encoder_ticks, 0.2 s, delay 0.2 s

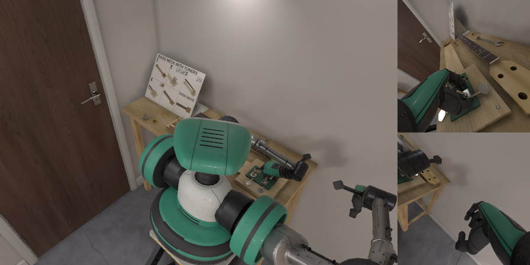R joints 39 131 -32 128 122 -38 -2, 392 -376 1068, 0 0 -100, 98 22 0, 18, tips 17 24 106, 17 70 108, 7 43 74, -10 41 66, -21 39 59. L joints 99 -10 -108 71 80 -115 167, 467 -35 902, 16 13 -98, -5 -99 -14, 22, tips 15 -28 124, 23 -66 125, 5 -65 125, -10 -43 56, -22 -42 51. Torso joints 248. Base. Camera -374 -349 1890, 56 51 -65, 67 -74 0
2491,3535,1684,3502,3440,1614,2026,18,17,24,106,17,70,108,7,43,74,-10,41,66,-21,39,59,3177,1932,815,2853,2961,739,3952,22,15,-28,124,23,-66,125,5,-65,125,-10,-43,56,-22,-42,51,248,0,0,2048

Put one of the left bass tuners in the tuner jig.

2489,3533,1684,3500,3440,1615,2026,18,16,24,106,18,70,108,7,43,73,-10,41,66,-21,40,59,3133,1995,894,2859,2950,755,3888,8,17,-54,115,21,-53,121,5,-50,119,-10,-43,55,-21,-41,51,248,0,0,2048
